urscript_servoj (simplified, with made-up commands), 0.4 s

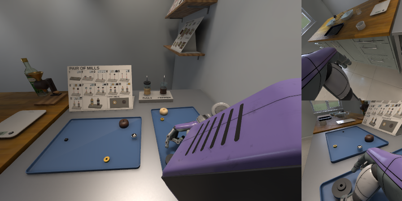R joints -32 35 62 126 110 -73 -9, 232 -348 952, -5 64 -77, 100 8 0, 40, tips 15 9 124, 15 84 125, 6 43 74, -10 41 66. L joints 13 66 65 113 81 -108 1, 328 498 1136, 0 0 -100, -100 0 0, 96, tips 15 12 123, 21 -106 124, 4 -106 125, -13 -107 122. Torso joints 436. Base. Head -52 31. Camera 140 -71 1343, 53 -67 -51, -78 -62 0
right: servoj([-0.5515, 0.6084, 1.0822, 2.1912, 1.9171, -1.2725, -0.1573])
right: rq_move(149)
right: set_thumb([0.015, 0.009, 0.124])
right: set_index([0.015, 0.084, 0.125])
right: set_middle([0.006, 0.043, 0.074])
right: set_ring([-0.010, 0.041, 0.066])
left: servoj([0.2208, 1.1558, 1.1413, 1.9671, 1.4089, -1.8793, 0.0170])
left: rq_move(0)
left: set_thumb([0.015, 0.012, 0.123])
left: set_index([0.021, -0.106, 0.124])
left: set_middle([0.004, -0.106, 0.125])
left: set_ring([-0.013, -0.107, 0.122])
set_torso([0.436])
set_base([0.000, 0.000, 0.0000])
set_head([-0.8996, 0.5389])

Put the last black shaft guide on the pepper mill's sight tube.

right: servoj([-0.5454, 0.5595, 0.9776, 2.2338, 1.8388, -1.2114, -0.1743])
right: rq_move(147)
right: set_thumb([0.015, 0.008, 0.124])
right: set_index([0.015, 0.085, 0.125])
right: set_ring([-0.010, 0.040, 0.066])
set_base([0.000, 0.000, 0.0003])
set_head([-0.8980, 0.5391])
